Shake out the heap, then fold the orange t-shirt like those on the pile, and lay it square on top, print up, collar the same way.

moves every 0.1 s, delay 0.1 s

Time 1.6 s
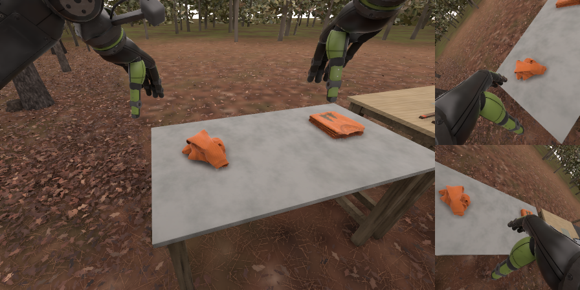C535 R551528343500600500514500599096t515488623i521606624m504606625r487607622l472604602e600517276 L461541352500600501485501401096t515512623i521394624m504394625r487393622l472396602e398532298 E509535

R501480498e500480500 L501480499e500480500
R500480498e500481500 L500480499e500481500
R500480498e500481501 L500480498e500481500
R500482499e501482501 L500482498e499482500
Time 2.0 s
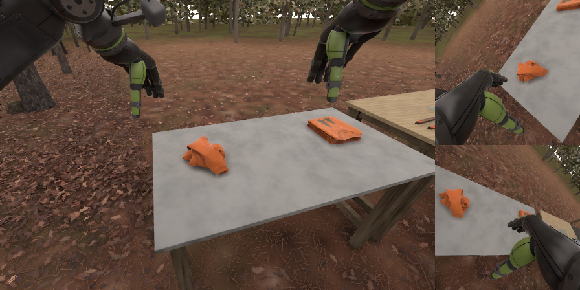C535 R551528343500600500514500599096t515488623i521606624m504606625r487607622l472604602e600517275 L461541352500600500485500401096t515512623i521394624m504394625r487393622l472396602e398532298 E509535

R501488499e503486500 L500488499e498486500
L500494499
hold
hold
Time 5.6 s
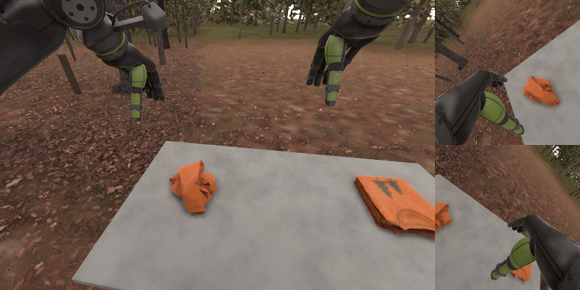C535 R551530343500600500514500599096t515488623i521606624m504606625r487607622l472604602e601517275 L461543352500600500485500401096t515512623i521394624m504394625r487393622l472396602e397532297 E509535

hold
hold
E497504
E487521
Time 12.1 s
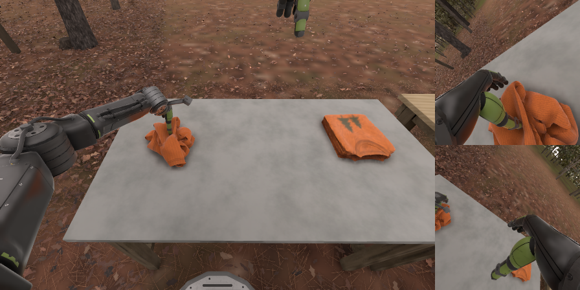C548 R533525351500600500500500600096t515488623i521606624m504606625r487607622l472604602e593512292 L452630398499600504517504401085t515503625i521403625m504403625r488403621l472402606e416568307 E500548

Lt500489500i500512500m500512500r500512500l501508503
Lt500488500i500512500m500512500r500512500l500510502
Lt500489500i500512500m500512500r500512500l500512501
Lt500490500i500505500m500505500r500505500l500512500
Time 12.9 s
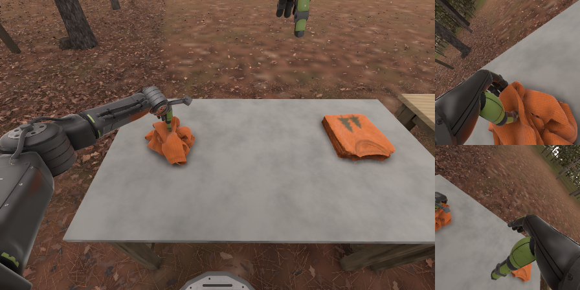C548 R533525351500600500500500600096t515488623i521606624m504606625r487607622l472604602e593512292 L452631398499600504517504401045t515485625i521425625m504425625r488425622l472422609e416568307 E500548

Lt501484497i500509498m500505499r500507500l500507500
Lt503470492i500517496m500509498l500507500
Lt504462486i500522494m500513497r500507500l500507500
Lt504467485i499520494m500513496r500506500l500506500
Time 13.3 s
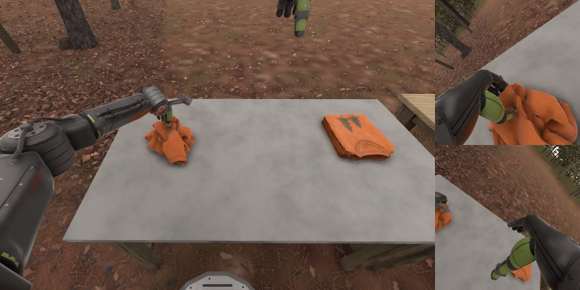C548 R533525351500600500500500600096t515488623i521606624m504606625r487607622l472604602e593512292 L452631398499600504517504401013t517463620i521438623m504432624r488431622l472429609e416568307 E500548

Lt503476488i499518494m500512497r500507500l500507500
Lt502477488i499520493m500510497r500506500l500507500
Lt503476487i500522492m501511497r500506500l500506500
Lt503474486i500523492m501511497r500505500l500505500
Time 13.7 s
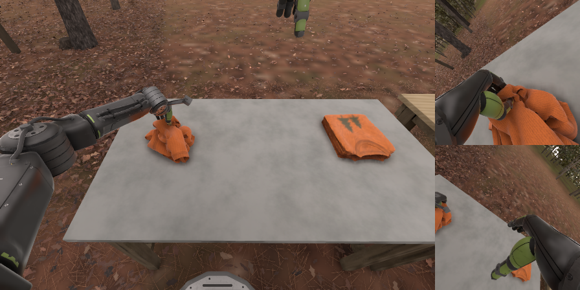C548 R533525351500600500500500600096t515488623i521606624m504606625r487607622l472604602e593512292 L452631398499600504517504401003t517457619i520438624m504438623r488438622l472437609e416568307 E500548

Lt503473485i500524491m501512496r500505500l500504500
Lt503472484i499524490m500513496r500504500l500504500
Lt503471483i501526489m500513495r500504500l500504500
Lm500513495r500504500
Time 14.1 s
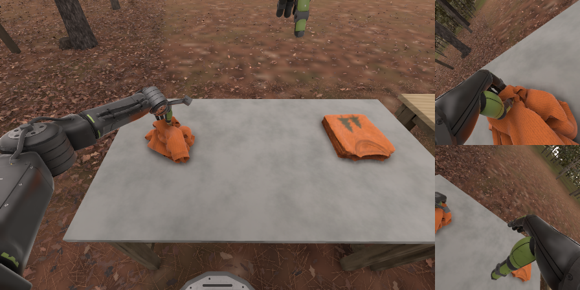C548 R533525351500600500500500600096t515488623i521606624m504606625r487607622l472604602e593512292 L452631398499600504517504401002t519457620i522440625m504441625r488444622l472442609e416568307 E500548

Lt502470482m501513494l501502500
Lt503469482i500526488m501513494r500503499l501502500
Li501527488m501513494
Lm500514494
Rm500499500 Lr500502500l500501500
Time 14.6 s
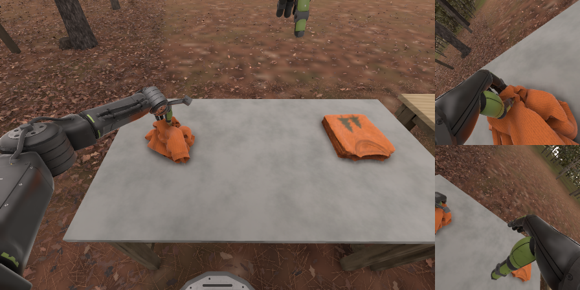C548 R533525351500600500500500600096t515488623i521606624m504606625r487607622l472604602e593512292 L452631398499600504517504401001t518457621i519440626m504442625r488447622l473446609e416568307 E500548

L500497498t503468481i500528488l500501500
R501500499500500501500t500501500i500499500r500499500l500499500 L501494498m501514494r500502500l500502500
L501488498501500500500t503467480i500528487r500502499
R502500499500500502500t500501501i500499501m500499500r500498500l500499501 L502482498502501500500t503466480i499529487m502515493r500503499l500502500
R503500499500500504500r500499500l500498501 L503476497503501500500
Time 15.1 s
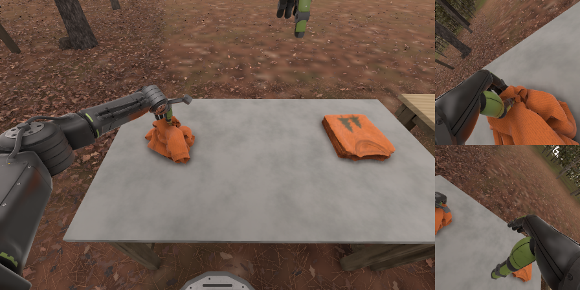C548 R533525351499600500500500600096t515489623i521604624m504606625r487606622l472603602e593513292 L452627397499600505516505401000t518457621i520441626m503443626r487449622l473448609e415566306 E500548

R504501499500500505500t500501501i500498501m500498500r500499500 L503471496503501501500i499529486
R505502499500500505500i500499500m500499500l500501500 L504469496503501501500t503465479i499530486m501516493r500502500l500501500
R505502500500500505500m500499500r500499500l500501500 L504467496503501500500e493484498
R506502500500500506500l500499501 L504467496503501500500m501516492
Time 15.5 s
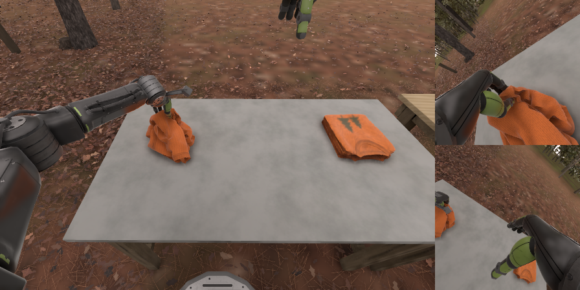C548 R535526351492600500500500600096t515490623i521601626m504604625r488604622l472603603e597516291 L453615396498600509515510402000t519457622i521441627m504443627r487451622l473449609e411560305 E500548

R506502500500500507500t500501500i500502499m500499500r500499500l500499501 L504467496504501501500t503464478l500501500
R507503500500500508500 L504468495504501501500i498531485m500516491r500501500
R507503499500500509500t500501501i500504499m500499500r500499500 L504467495504501500500
R508503500500501510500i500504499m500499500 L505465495505502500500t502464478
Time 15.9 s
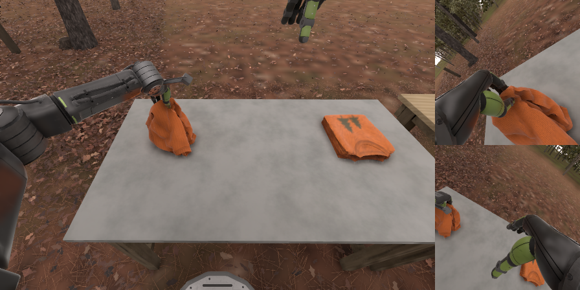C548 R537528352481598500500500600095t515491623i521598626m504603625r488603622l472601604e603521289 L455602395498599515513515402000t519457622i521441627m502444626r487452622l472450609e408555304 E500548

R508504500500501510500t500501501i500504499m500499500r500499500 L506463494506502500500m504515492r500501500e495485497
R508504500501500510500t500503501i500501500 L507460493507502500500l500501500e495482497
R508505500500500510500t500510502i500497501m500497500r500499500l500499500 L508457493508502500500
R509504500500500511500t500504501i500499500m500498500e514513493 L508454492509502500500i498532485
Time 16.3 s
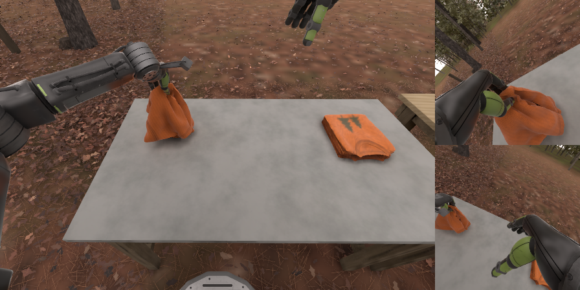C548 R540528353467594501500499600094t515493625i521602625m504602625r488602622l472601604e608526287 L458584393498597525510525404000t520457622i521440627m504444626r487453622l472451609e405547303 E500548

R509504501500500511500t500512502i500495502m500496501r500499500e515513492 L509452492510503500500
R509505501500500511500t500498499i500502499m500499500e514514491 L510452492510503500500
R508506500500500511500t500506501i500499500m500497500r500499500 L509452491511503500500
R509505500500500512500t500493499i500503500m500500499r500499500 L509449491512503500500
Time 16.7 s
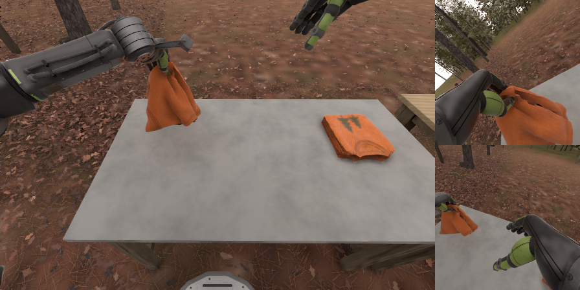C548 R544532354451587500500500600083t515501626i521599626m504599626r488601622l473597606e615533283 L462565391500592539506539408000t520457622i522440627m505444626r487453622l472451609e403541301 E500548

R508504500500500512500t500494499m500501500l499503499 L510448491512504500500
R508505501500500511500t500496499i500500499m500501500r500499500 L511449491512504500500
R508505501500500511500t500509501i500494501m500497500r500498500 L510449491512504499500
R508505500500501511500t500499499i500501499m500499500 L510449491512504499500e502483497
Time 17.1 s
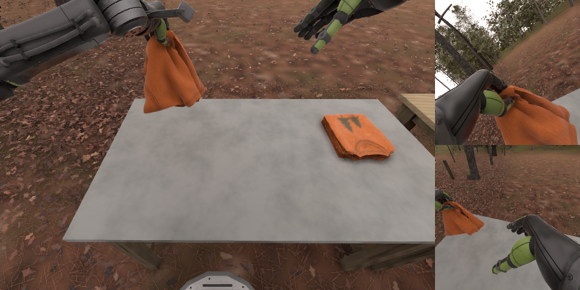C548 R547534354437578500500500600086t515497625i521597627m504599625r488600622l472599605e619539279 L466543388502583555502555417000t520456622i522440627m505444626r487453622l472451609e402535300 E500548

R508505500500501511500i500504498l500499500 L510450490513504500500e502484497
R508504500500500511500 L510451490513504500500e503486498
R507505500500500510500t500498499r500499500 L510452491512503499500e504487498
R506505501500500510500 L509453492512503499500e505487498
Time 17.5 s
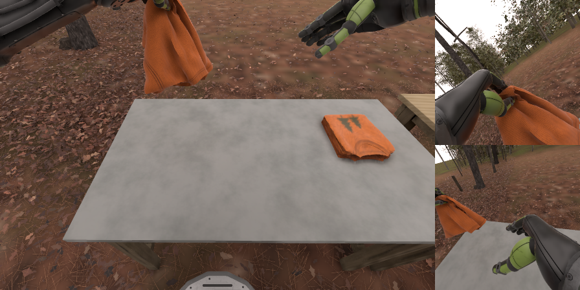C548 R550536355425566500500500600086t515496625i520595627m504598625r488599622l472598605e623545274 L471521385506572570498570428000t520456622i522440627m505444626r487453622l472451609e403529298 E500548

R506504501500500509500t500503500i501508498m500499500r500499500l500499501 L508456492511504500500
R506503500500500509500t500514502i500501500m500495500r500499500 L508458492511504500500
R505503500500500508500t500501500i500503498m500498500r500499500 L508459492511503499500
R505504500500500507500 L507463493510503499500
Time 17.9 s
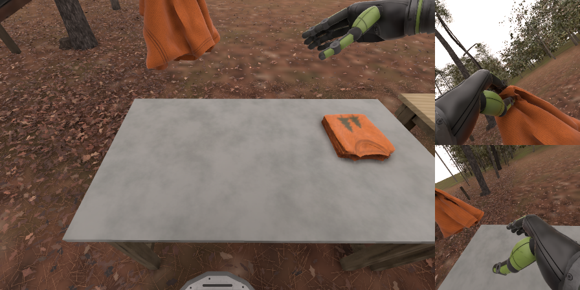C548 R553538356417555500500500600078t515503625i521598627m504595625r488598622l472598606e625549270 L476502382511559580494581441000t521456622i522440627m505444626r487453622l472451609e406524298 E500548

R505503500500500507500t500494499r500499500 L506465493509503500500e505490499
R503502500500500506500r500499500 L505470494508502500500e504490498
R503502499500501505500t500500499m500499500r500498500l500499500 L504473494507502499500
R502501499500500504500t500501500 L503478495506502499500
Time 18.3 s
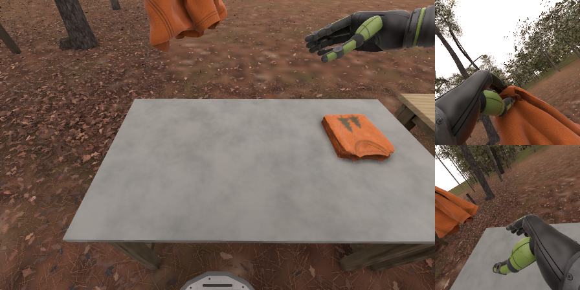C548 R555539356412547500501500600083t515498624i520595627m504595625r488597621l472597606e626551268 L479488380514549586493587452000t521456622i522440627m505445626r487453622l472451609e408520297 E500548

R501501499500500503500t500508501m500497500l500499500 L503481496505502500500
R500500500501500502500t501520501i500498500m500494500 L501486497504501500500m500516492
R500500499500500502500t500499500i501499498m500501500 L500490497503501500500
R500499499500500501500t500506500i500502500m500498500 L500494497t501465478
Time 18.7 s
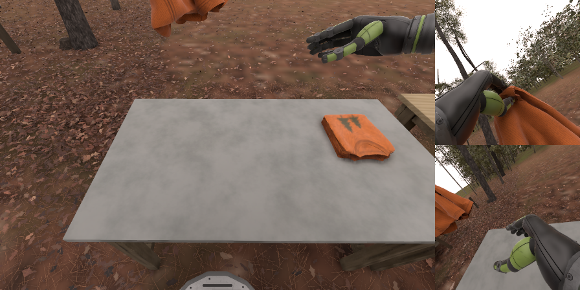C548 R556540357410543501501500600066t516511625i520592628m504591625r488595621l472596606e627552267 L480480379516543589492590457000t520456622i522440628m501447626r487453622l472451609e409519297 E500548

Rt499489499i501502498m500503500 L499497498501500500500i497534484
hold
Lt501465478
hold
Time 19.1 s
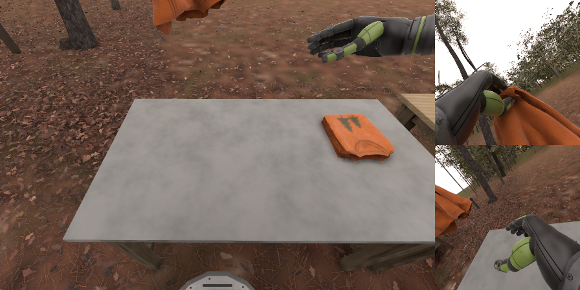C548 R556540357409542501501500600078t515501625i521594626m504594625r488595621l472596606e627552267 L481480379516542589492591458000t521456622i522440628m501448625r487453622l472451609e409519297 E500548

hold
R498498498
R497497497 L497499498
hold
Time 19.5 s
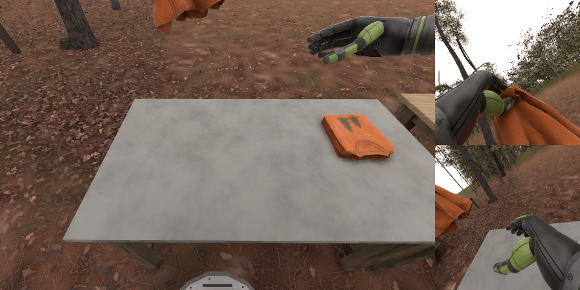C548 R556540356409542501501500600080t514500624i521594626m504594625r488595621l472596606e627552267 L481480379516542589492591458000t521455622i522440628m501448625r487453622l472451609e409519297 E500548

hold
hold
hold
E502493
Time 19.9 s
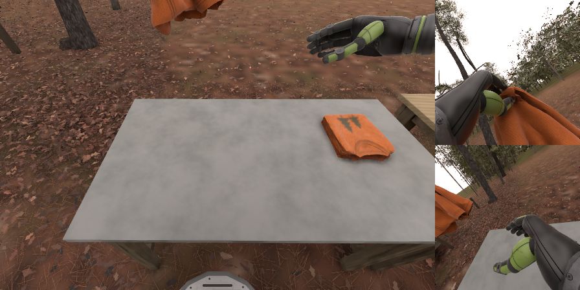C548 R556540356409542501501500600080t514500624i521594626m504594625r488595621l472596606e627552267 L480480379516542589492591458000t521455622i522440628m501448625r487453622l472451609e409519297 E500548

E506470
E512440
E516416
E517410
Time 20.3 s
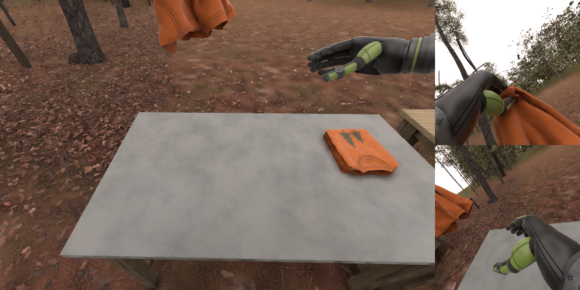C539 R559543353409542503504500600080t514500624i521594626m504594625r488595621l472596606e628555262 L485483378519542589491591459000t521455622i522440628m501448625r487453622l472451609e411522298 E502539

E514428
hold
hold
hold
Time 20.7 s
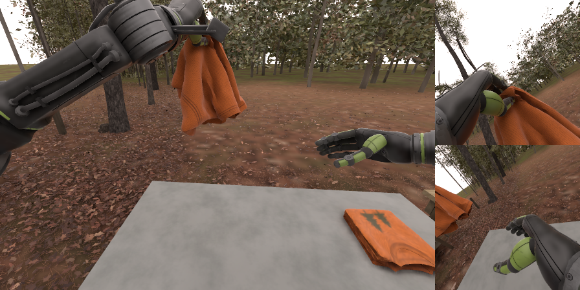C523 R566549348410542508509500600080t514500624i521594626m504594625r488595621l472596606e630562253 L492489376523542588489591459000t521455622i522440628m501448625r487453622l472451609e415529301 E505523

hold
hold
hold
hold
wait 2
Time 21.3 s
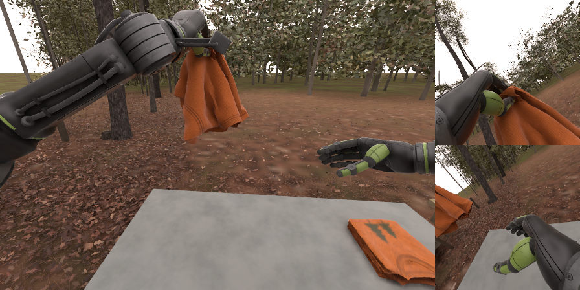C522 R566550348410542508509500600080t514500624i521594626m504594625r488595621l472596606e630562253 L493490376524542587489591459000t521455622i522440628m501448625r487453622l472451609e415529301 E505522

hold
hold
hold
hold
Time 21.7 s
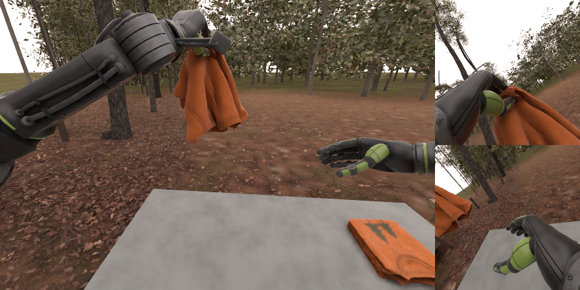C522 R566550348410542508509500600080t514500624i521594626m504594625r488595621l472596606e630562253 L493490376524542587489591459000t521455622i522440628m501448625r487453622l472451609e415529301 E505522

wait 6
R498499499500500501500t501502500i500501500r500499500l500499501
R497500499500500502500t501508501i499498500m500498500r500498500 L499499498500501500500
R496501499500501503500t500505501i500499500m500499500 L500499498500502500500
R494501500500501505500t500514500i500493500m500495500r500498500l500498501 L502499498500503499500
R493503500500501506500t500501500i500500499m500499500 L503499499500504499500
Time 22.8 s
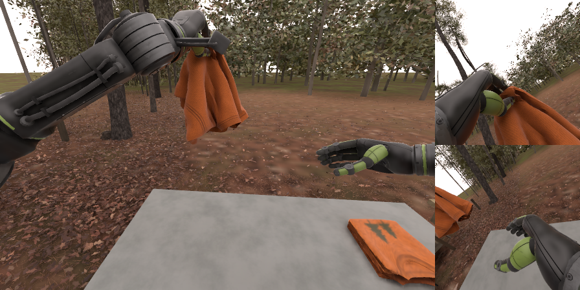C522 R565550348408539509510500600073t515506625i521593626m504593625r488594621l472595607e630563252 L493490376525543587488591459000t521455622i522440628m501448625r487453622l472451609e415529301 E505522

R492503500500501508500t501510499i500495500m500496500r500498500l500498501 L503499499500505500500
R491504501499501509500t500492499i500501500m499500500 L504498498501506500500
R489505501499501510500t500493499i500499500m500499500r500498500 L504498498501506500500
R487506501500502512500 L505499499500507500500
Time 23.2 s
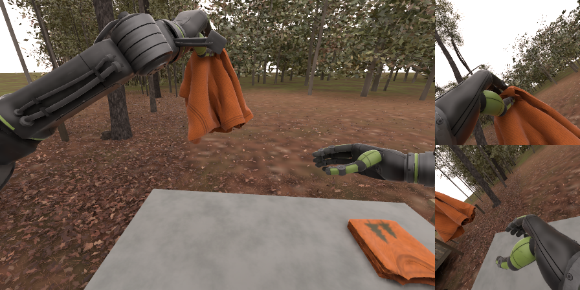C522 R562552349404527510511503599066t515509625i521590626m504590625r488592621l472593608e630566251 L496489376532542585485591461000t521455622i521440628m501448625r487453622l472451609e414530301 E505522

R488506502500502513500t500498500i500499500m500499500r500498500l500499501 L506499499500508500500t501464478
R487506501499502514500m500499500 L506499498500508499500
R485506502499502515500t500502500r500498500l500498501 L506499498500508499500m504513493e499500499
R484507502500502516500t500507500i500497500m500499500 L507499498500508500500t501464477i497535484
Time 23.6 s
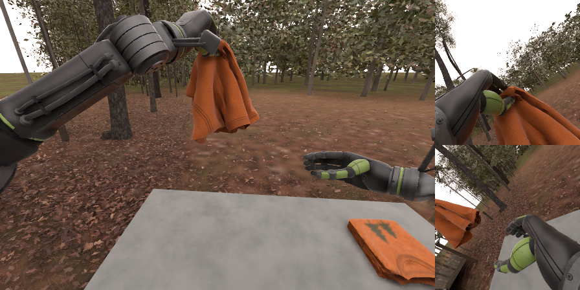C522 R556554350401507512513506599070t515505624i521589626m504589625r488590621l472591608e630570251 L500490376542542580481591462000t521455622i521439628m501448625r487453622l472451609e414531301 E505522

R484508502500502516500t500502500i500498500m500498500r500498500 L507498498501509500500
R484507502499503517500t500510500i500495500m500496500 L507499498501509500500m504514493
R483508502499503517500t500499500i500501500m501500500r500498500l501498500 L507499499500509500500
R483508502500502517500i500499500m500499500l500499500 L507499499500509500500
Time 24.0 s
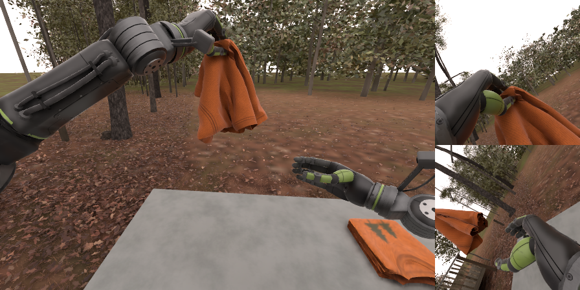C522 R550556351403483516515510598059t515512624i521585626m504586625r488588621l472590609e627580254 L504490375551542575475591465000t521455622i522439628m501449626r487453622l472451609e414531301 E505522

R483508502500502517500t500496500m500499500r500498500l500498500 L507498498500508499500i497536484
R483508502499502517500t500499500 L507499498500508499500
R483507501499502517500i500501500m499500500r499498500 L506499498500508500500
R483506501500502516500t500508500i500497500m500498500l500499500 L505498498500507500500t501463476i497536483
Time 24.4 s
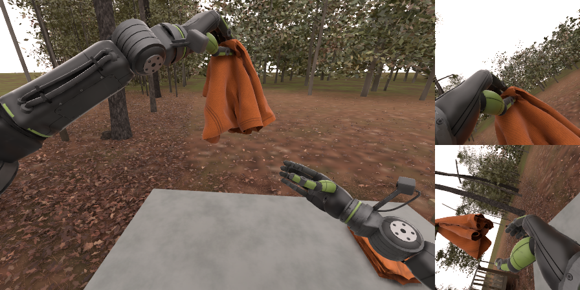C522 R544560353411459519514515598062t515509624i521586626m504586625r488586621l472587609e619597257 L508490375561542567472591468000t521456622i521439628m501449626r487453622l472451609e415530301 E505522

R484506501500502515500t500502500m500497500r500498500l500499500 L505498498501506500500e503495499
R485506502500502514500t500512499i500494499m500496499l500499500 L505498499501506500500e503495499
R486506502499502514500t500499500i500499500m500498500r500498500l500498500 L504498498500505499500
R487505501499502513500l500499500 L503499498500504499500m504513493
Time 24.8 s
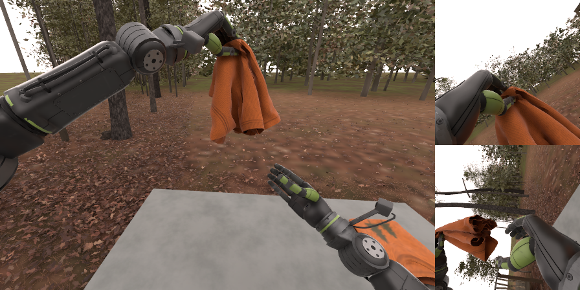C522 R538562354423440522513519597050t515517624i521581625m504582625r488584621l472586609e606614258 L511489375567542561469591472000t522456622i521439628m501450626r487453622l472451609e416528301 E505522

R488505501500502512500i500500501m500499500r500498500l500498500 L503500498500504500500
R489504501500502510500t500498500i500499500m500499500r500499500l500499500 L502499499
R490503500500501508500t500501500i500500499r500498500l500499500 L501499498500501500500
R492501500500501507500t500508499i500497499m500498500r500499500l500499500
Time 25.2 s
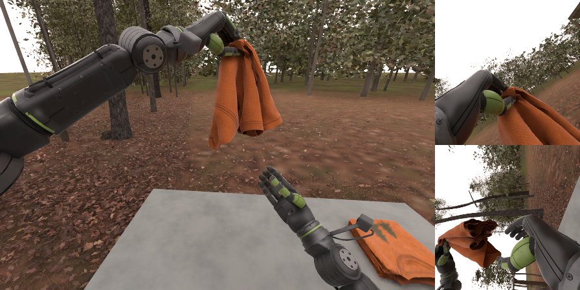C522 R534564355435428525513522597054t515512624i521581626m504582625r487582621l472584609e592625258 L512490375569542559468591473000t522456622i521439628m501450626r487453622l472451609e418529302 E505522

R494502500500501506500t500501500i500499500m501500500r500498500l500498500
R496501500500501504500t500509499i500494500m500497500l500499500 L500498498
R497500499500500502500t500497500i500499500m500499500
hold
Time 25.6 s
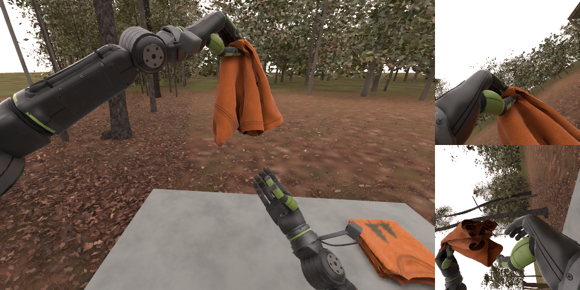C522 R532565356441424526512523596045t515519624i521578625m504580625r487580621l472582609e585629257 L512489375569542558468591473000t522456622i521439628m501450626r487453622l472451609e418529302 E505522

hold
R500499499
hold
hold
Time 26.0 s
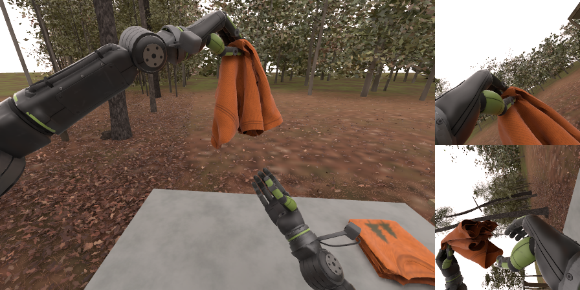C522 R532565356441424526512523597050t515514624i521579625m504580625r487580621l472582609e584629257 L512489374569542558468591473000t522456622i521439628m501450626r487453622l472451609e418529302 E505522

hold
L501499498
R501499499 L502499498
hold
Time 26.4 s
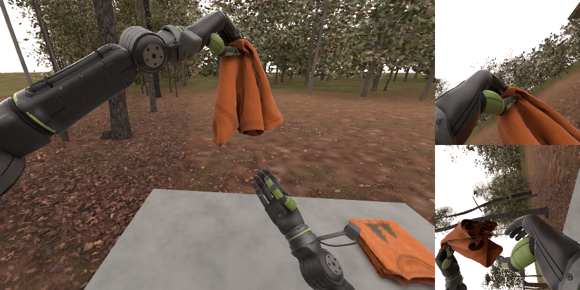C522 R532565356441424526512523597050t515514624i521579625m504580625r487580621l472582609e584629257 L513490374569542558468591473000t522456622i521439628m501450626r487453622l472451609e418529302 E505522

hold
hold
hold
hold
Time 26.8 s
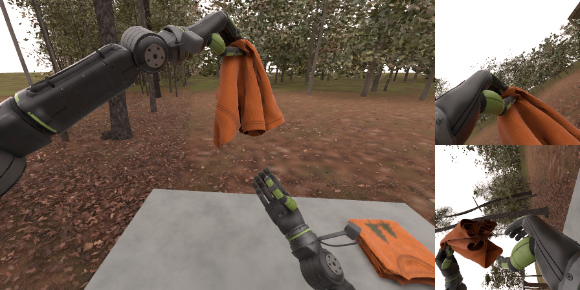C522 R532565356441424526512523597050t515514624i521579625m504580625r487580621l472582609e584629257 L513489374569542558468591473000t522456622i521439628m501450626r487453622l472451609e418529302 E505522

hold
hold
hold
hold
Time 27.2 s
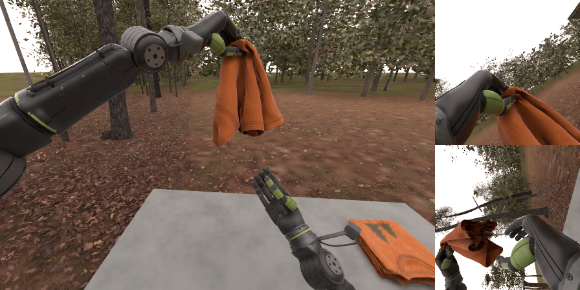C522 R532565356441424526512523597050t515514624i521579625m504580625r487580621l472582609e584629257 L513489374569542558468591473000t522456622i521439628m501450626r487453622l472451609e418529302 E505522

hold
hold
hold
hold
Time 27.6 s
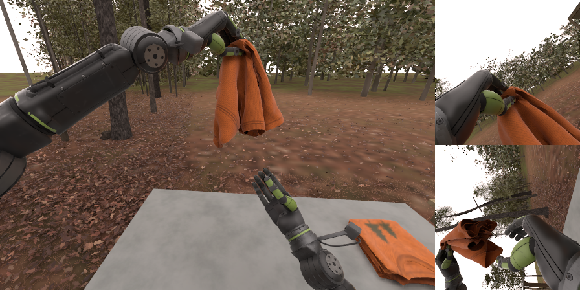C522 R532565356441424526512523597050t515514624i521579625m504580625r487580621l472582609e584629257 L513489374569542558468591473000t522456622i521439628m501450626r487453622l472451609e418529302 E505522

hold
hold
hold
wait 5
R499498499499499501500
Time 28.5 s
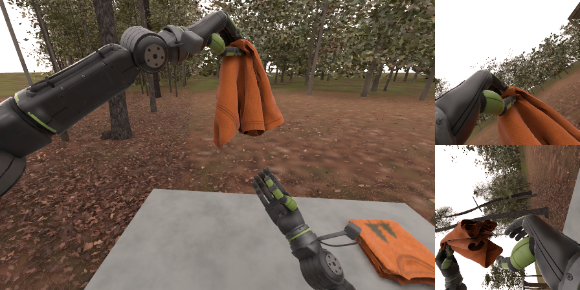C522 R532565356441424526512523597050t515514624i521579625m504580625r487580621l472582609e584629257 L513489374569542558468591473000t522456622i521439628m501450626r487453622l472451609e418529302 E505522

R499497499498498501500
R498496499497496502500
R496497499496494503500
R495496500495492504500
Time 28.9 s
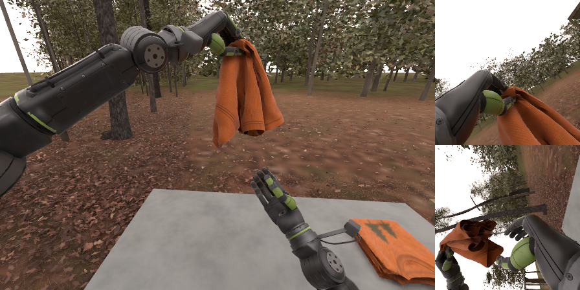C522 R531564356442423526505528596050t515514624i521579625m504580625r487580621l472582609e588626259 L513489374569542558468591473000t522456622i521439628m501450626r487453622l472451609e418529302 E505522

R494495500494491505500
R493493500493490506500
R493493500491488507500
R492492500491487507500
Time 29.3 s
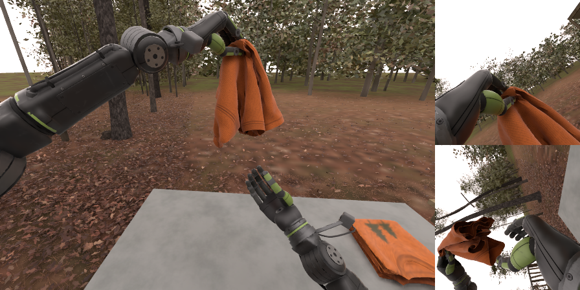C522 R528562356445420525488538592050t515514624i521579625m504580625r487580621l472582609e595620263 L513489374569542558468591473000t522456622i521439628m501450626r487453622l472451609e418529302 E505522

R492492500491487507500t500501500l500499500
R491491501490486507500m500499500
R490490501490486507500
R490490501490486508500
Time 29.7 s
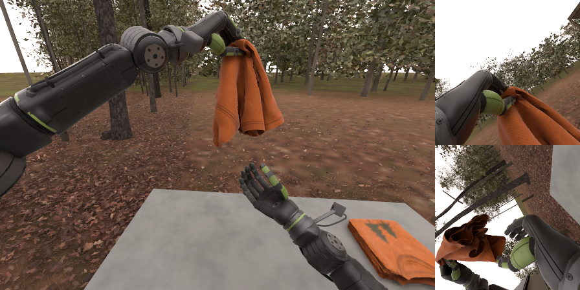C522 R524558357449418526465547581049t515515624i521579625m504579625r487580621l472581609e601611268 L513489374569542558468591473000t522456622i521439628m501450626r487453622l472451609e418529302 E505522

R490490500491486508500
R490489500491487507500e503486511
R490489501492488506500
R489489501492488506500
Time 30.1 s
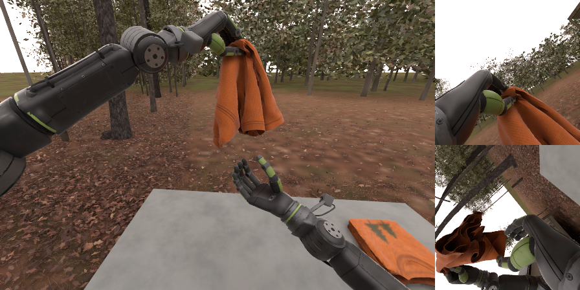C522 R520554358453416527445552565049t515515624i521579625m504579625r487580621l472581609e602606273 L513490374569542558468591473000t522456622i521439628m501450626r487453622l472451609e418529302 E505522

R490489501492489506500t500501500r500499500
R491489501494491505500
R491489501495493503500
R492490501497496502500e496494509
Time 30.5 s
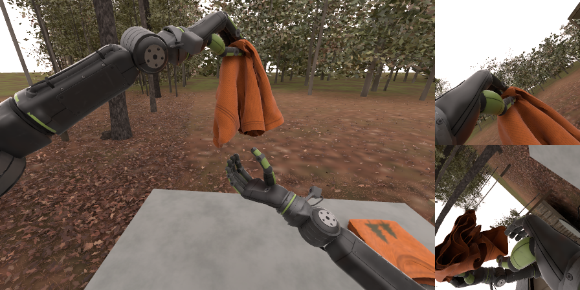C522 R516550359455415529433553552048t515516624i521579625m504579625r487579621l472581609e602601277 L513490374569542558468591473000t522456622i521439628m501450626r487453622l472451609e418529302 E505522

R493490501498498502500e495497507
R493489501499498501500e495495508
R494488501e497492508
R494488502e497491509
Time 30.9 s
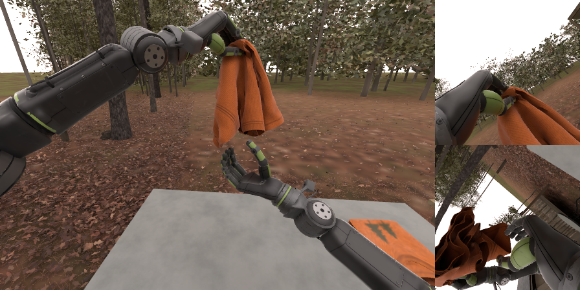C522 R513546360456415529431553549048t515516624i521579625m504579625r487579621l472581609e600599280 L513490374569542558468591473000t522456622i521439628m501450626r487453622l472451609e418529302 E505522

R493487503
R493486503
R494486503
R495488503
